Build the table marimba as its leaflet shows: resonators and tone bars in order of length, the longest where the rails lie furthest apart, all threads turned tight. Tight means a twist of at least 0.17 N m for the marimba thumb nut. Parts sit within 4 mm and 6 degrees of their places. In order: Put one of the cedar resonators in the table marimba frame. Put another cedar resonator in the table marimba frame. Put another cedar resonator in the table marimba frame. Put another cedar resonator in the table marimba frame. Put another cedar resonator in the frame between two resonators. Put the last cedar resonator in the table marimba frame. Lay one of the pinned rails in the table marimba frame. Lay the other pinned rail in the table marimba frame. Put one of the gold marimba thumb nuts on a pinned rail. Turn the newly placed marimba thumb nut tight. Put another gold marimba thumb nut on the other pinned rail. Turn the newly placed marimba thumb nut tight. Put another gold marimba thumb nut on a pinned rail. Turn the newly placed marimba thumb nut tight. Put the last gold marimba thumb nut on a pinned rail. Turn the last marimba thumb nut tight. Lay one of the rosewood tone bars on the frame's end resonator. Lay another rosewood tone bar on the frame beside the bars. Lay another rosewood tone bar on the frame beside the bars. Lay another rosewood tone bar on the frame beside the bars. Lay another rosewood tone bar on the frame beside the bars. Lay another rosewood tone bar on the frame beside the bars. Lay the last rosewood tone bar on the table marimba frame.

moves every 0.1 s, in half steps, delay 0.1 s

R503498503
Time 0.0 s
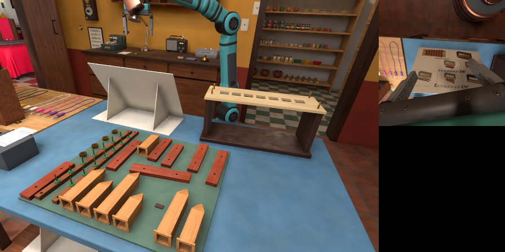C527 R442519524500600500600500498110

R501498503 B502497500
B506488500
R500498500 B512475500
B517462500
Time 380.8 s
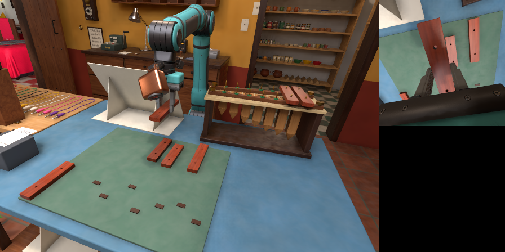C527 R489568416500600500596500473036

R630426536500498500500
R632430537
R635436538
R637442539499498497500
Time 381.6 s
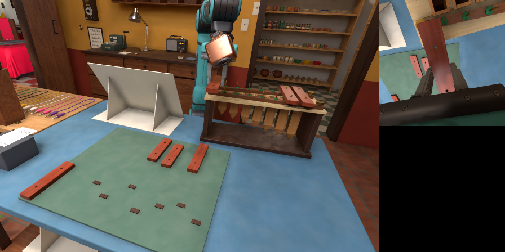C527 R531547427500600500597500475036

R643482546501496498500
R643488546
R644496548
R644502548501498498500
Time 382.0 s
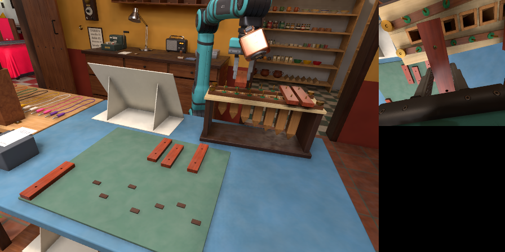C527 R554544434500600500597500476036

R643512546
R640520542501498498500
R617534535
R590542527
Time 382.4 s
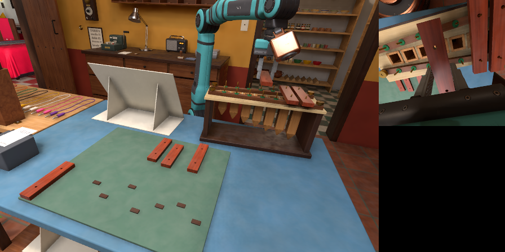C527 R578545441500600500597500477036

R552534516
R524520510
hold
hold
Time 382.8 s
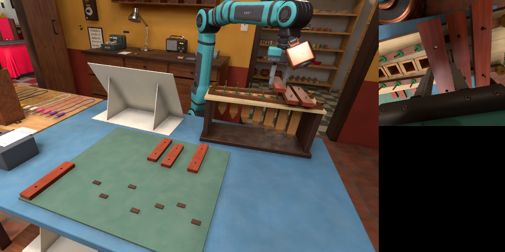C527 R589551444500600500597500478036

hold
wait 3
R495498502
hold
hold
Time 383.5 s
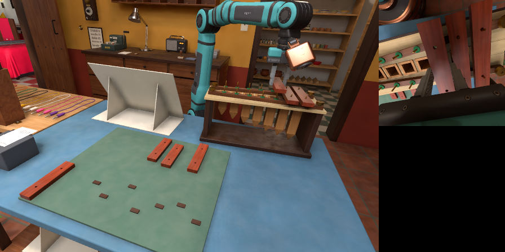C527 R589551445500600500597500478036

R497496501
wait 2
R497500501
R499504504
R499508504
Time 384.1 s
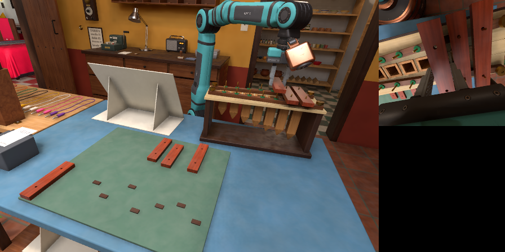C527 R589551444500600500597500478036

R499508504
R497510501
R497510501
R497516501
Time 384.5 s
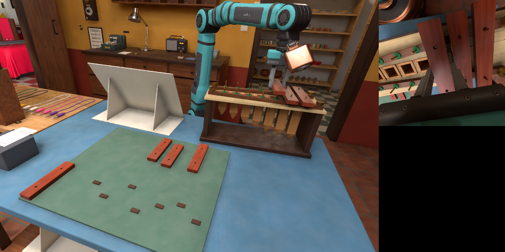C527 R589553445500600500597500478036

R499520504
R499524504
R499524502
R497518501
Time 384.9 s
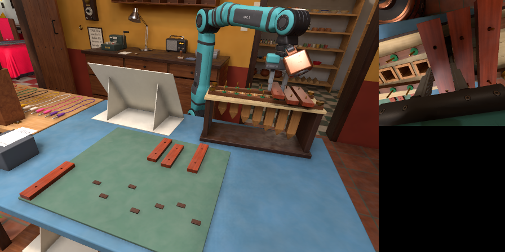C527 R589557445500600500597500478036

R497512501
hold
hold
R499498502
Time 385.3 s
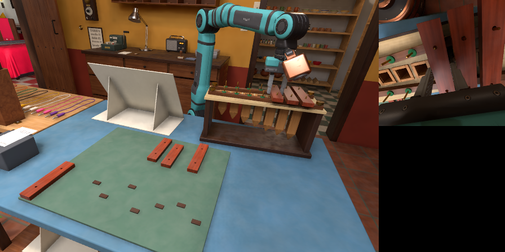C527 R589559445500600500597500478036

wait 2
R499498502500498500510
R499498504500498500503
R497482503
R499456502
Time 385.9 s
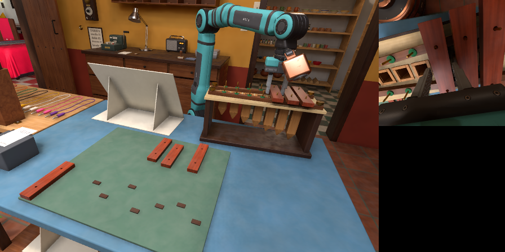C527 R589560445500600500598500478038

R481434493
R451424476500502500500
R418438457500504500510
R394464443
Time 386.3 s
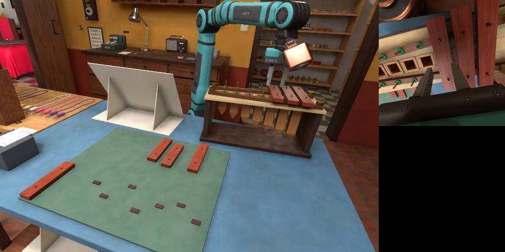C527 R585550443500600500598500478039

R381494436500504500500
R377516434
R377534434499504502500
R381550436499504502500
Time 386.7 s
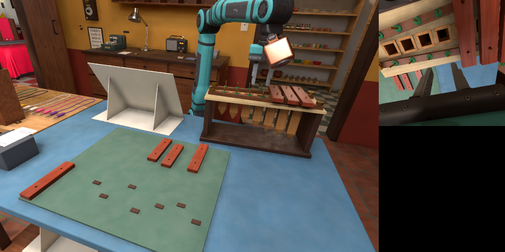C527 R567549432501600500597499476040

R384562439499504502500
R390572441
R393580445499504502500
R398588449
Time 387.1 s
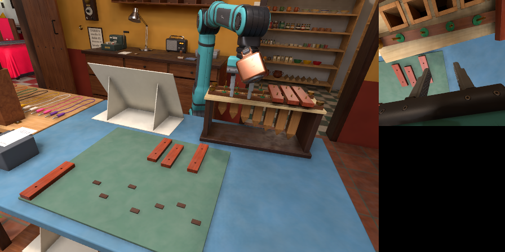C527 R549559422501600500597499474049

R401594450
R406598454499502502500
R413606455
R418610457497504501500
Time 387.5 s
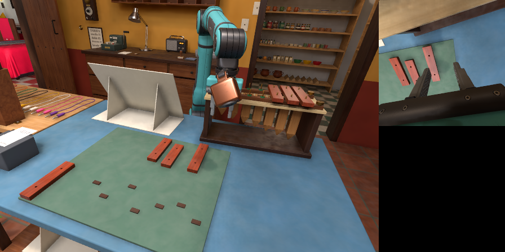C527 R533574414500600501596500472049

R427616462
R435622468
R451618476
R469608486
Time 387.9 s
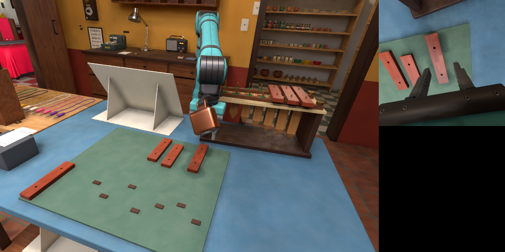C527 R521593408500600500596500471049

R483580493
R492546499
hold
hold
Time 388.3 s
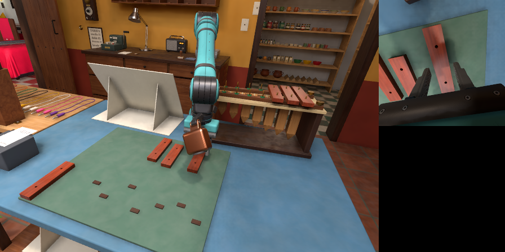C527 R518606406500600500596500471049

hold
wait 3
R504498501
hold
hold
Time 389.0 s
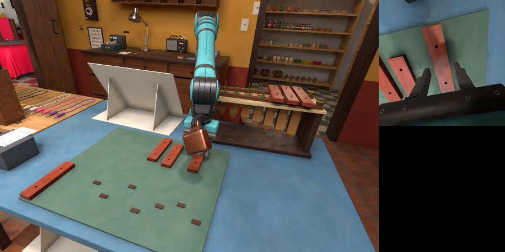C527 R518606406500600500596500471049

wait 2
R497506501
R497516503
R497524503
R499524502
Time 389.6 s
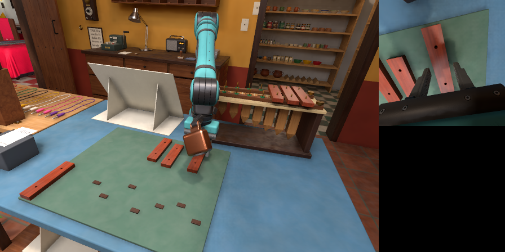C527 R518607406500600500596500471049

R499518502
R500512500
hold
hold
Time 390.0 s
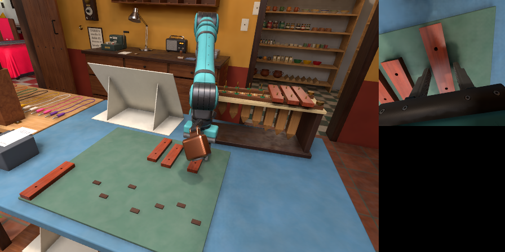C527 R518611406500600500596500471049

hold
R499498502500500500496
hold
R499498502500500500496
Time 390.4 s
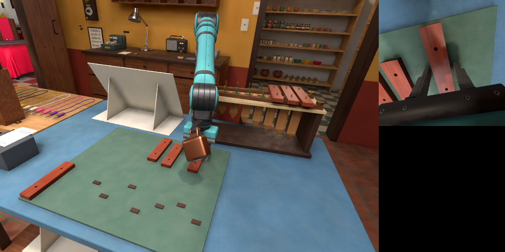C527 R518612406500600500596500471044

hold
R501496503500500500496
hold
R501498503500500500496
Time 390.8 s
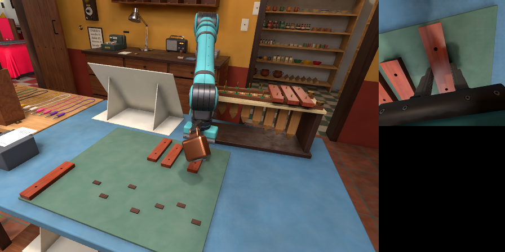C527 R517612406500600500596500471036

hold
R499498502500500500496
R499498502500500500505
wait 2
R500472500
R500442500
R502402501
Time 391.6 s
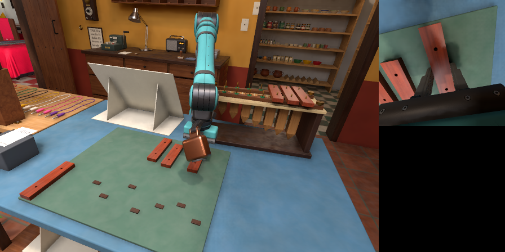C527 R517611406500600500596500471036

R503378503
R505364504
R506358507
R510358508
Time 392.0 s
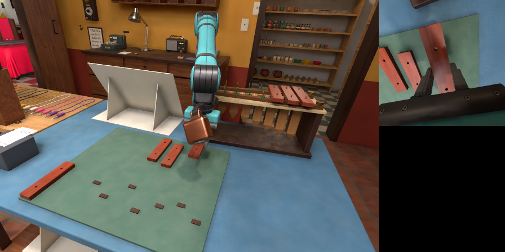C527 R518594406500600500596500471036

R515358512
R521360517
R528362522
R541370531500498500500
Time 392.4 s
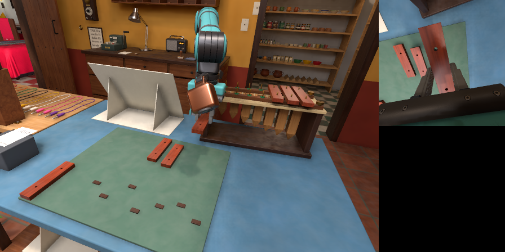C527 R520571407500600500596500471036

R557380542
R577400556
R592420566500496500500
R604446573
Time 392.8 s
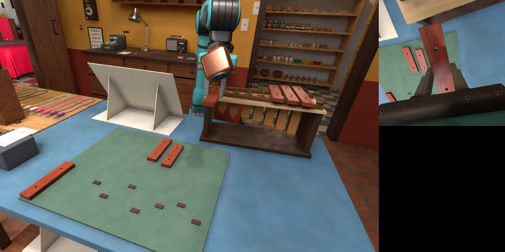C527 R528552413500600500596500472036

R609462577501496498500
R612476581501496498500
R614486582501496498500
R613494583501496498500
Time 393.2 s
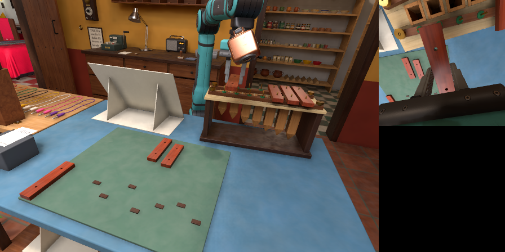C527 R545544425500600500597500474036

R613502583501496498500
R613510583501496498500
R610516580500496500500
R592530566500496500500
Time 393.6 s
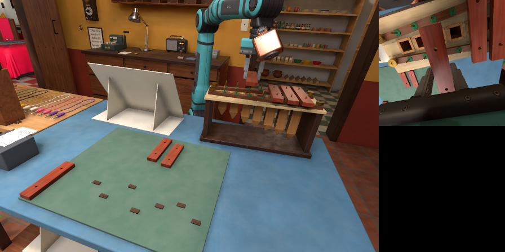C527 R564544438500600500597500476036

R568540551
R538534528501498498500
hold
R504506506
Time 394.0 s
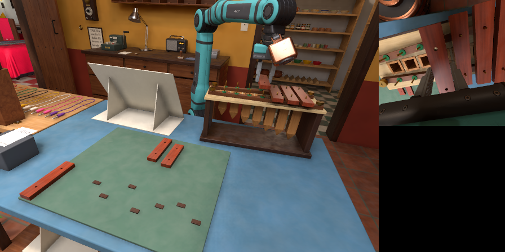C527 R577550447499600500598501478036

hold
hold
R499498502
R499500502
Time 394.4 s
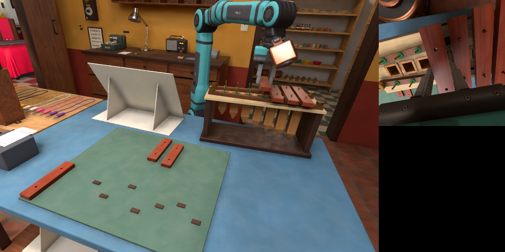C527 R577551447500600500598500478036

R499502502
R499506502
R499508502
R499510504
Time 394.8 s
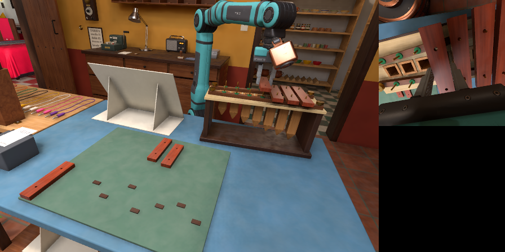C527 R578552447500600500598500478036

R499510504
R499512504
R499518502
R499522502
